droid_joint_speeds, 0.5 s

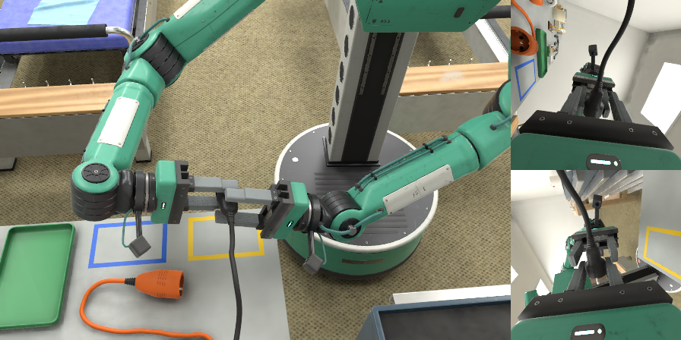R joints 35 53 -20 72 132 -104 6, 565 -409 162, -15 95 -26, 3 -26 -96, 36. L joints 66 -18 -99 46 49 38 116, 589 -409 163, 11 -95 31, -2 31 95, 54. Torso joints 603. Camera 1024 -370 802, -62 1 -78, 1 100 0

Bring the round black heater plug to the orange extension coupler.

[0.00, 0.00, 0.00, 0.00, 0.00, 0.00, 0.00, 0.76, 0.00, 0.00, 0.00, -0.01, 0.00, 0.00, 0.01, 1.00, 0.000]
